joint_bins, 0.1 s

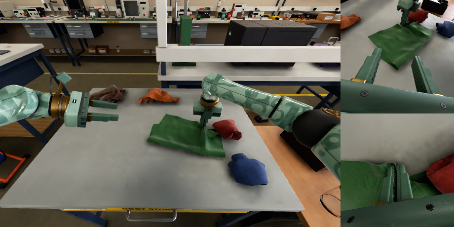R joints 89 24 -81 71 111 -108 88, 608 -154 817, 0 0 -100, -13 -99 0, 3. L joints 87 73 -79 115 142 -41 -45, 516 187 980, 31 -85 -42, -94 -34 -1, 50. Torso joints 231. Base. Head 0 43. Camera 197 0 1269, 73 0 -68, 0 -100 0

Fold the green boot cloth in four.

133 127 129 129 135 121 126 1 128 128 128 128 128 128 128 116 128 128 128 128 128 128
